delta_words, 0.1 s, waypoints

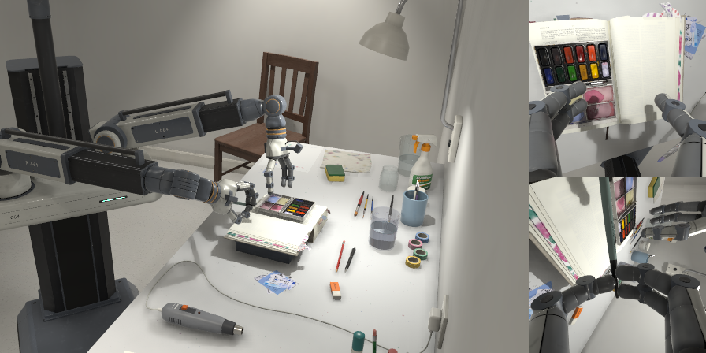R -15 697 1286, 68 50 53, 26 -85 47, 0, tips 0 -11 129, 12 6 130, -12 7 130. L 65 707 1433, 9 96 -25, -52 -17 -84, 82, tips 0 54 146, 12 -45 146, -12 -45 146. Camera 872, 1 43 90, 100 -3 0

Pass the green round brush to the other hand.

R right 9 up 4 near 4 tipnear 3 ccw 6 tipright 5 close 1t500505497i500496498m500494496 L left 16 up 7 near 18 tipnear 4 cw 4 tipleft 2 close 18t500491499i500512487m500512487
